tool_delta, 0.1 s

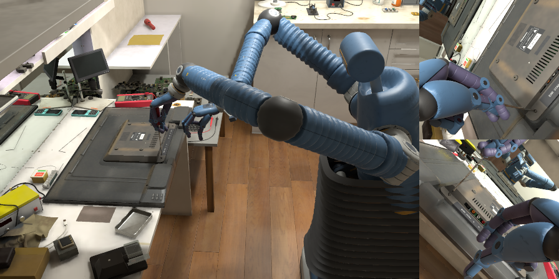R -81 865 1459, -34 94 -1, -94 -34 -3, 35, tips 15 17 144, 24 66 142, 7 66 142, -8 32 70. L -189 772 1353, -4 98 -17, 97 0 -23, 0, tips 16 -49 142, 23 -36 140, 5 -46 142, -9 -36 58. Camera 952, -1 52 85, 100 3 0

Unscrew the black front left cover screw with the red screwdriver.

R500500500500500500500t500500500m500500500r500500500 L491498504508501546500t502474491i494508495m499520490r500500501
